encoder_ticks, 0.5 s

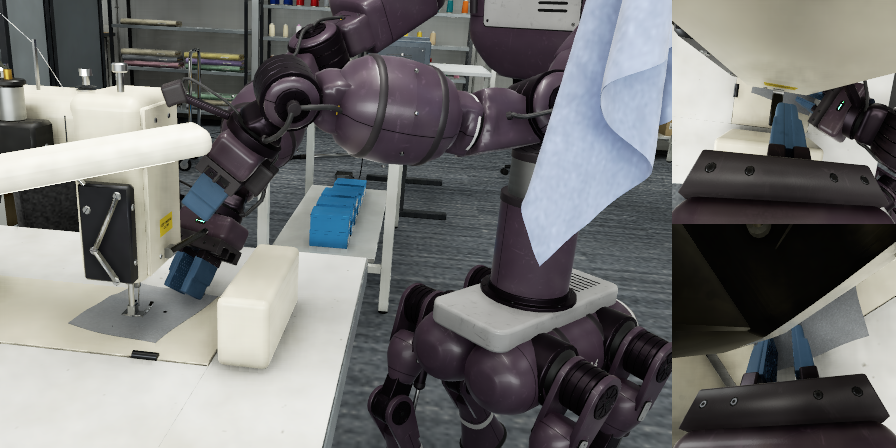R joints 67 15 -77 38 -127 31 -147, 787 -37 774, 57 20 -80, 34 -94 0, 20. L joints 57 7 -12 52 35 -66 -26, 799 39 913, 42 -43 -80, -71 -71 1, 0. Torso joints 255. Camera 1137 728 1138, -59 -74 -31, -79 61 5
2806,2215,1174,2478,607,2396,377,20,2698,2130,1916,2643,2451,1300,1750,0,255

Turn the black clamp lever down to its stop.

2806,2208,1175,2465,617,2392,366,20,2709,2123,1925,2564,2470,1359,1702,0,254
